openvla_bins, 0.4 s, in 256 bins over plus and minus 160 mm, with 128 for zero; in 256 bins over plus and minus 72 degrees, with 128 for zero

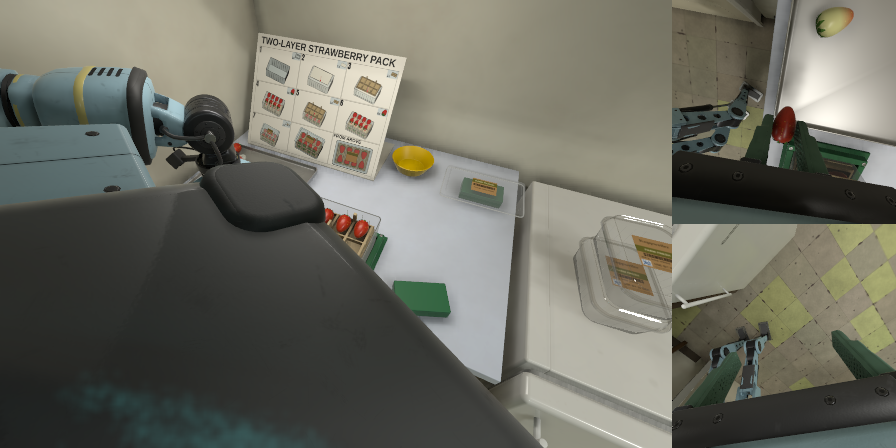R 426 382 102, 0 65 76, 60 61 -52, 110. L -204 -1 581, -5 72 69, 47 -59 65, 26. Base. Head 53 50. Camera 526, 0 -65 -76

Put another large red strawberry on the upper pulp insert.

128 128 128 128 128 128 255 188 121 101 129 167 161 56 128 128 128 128 128
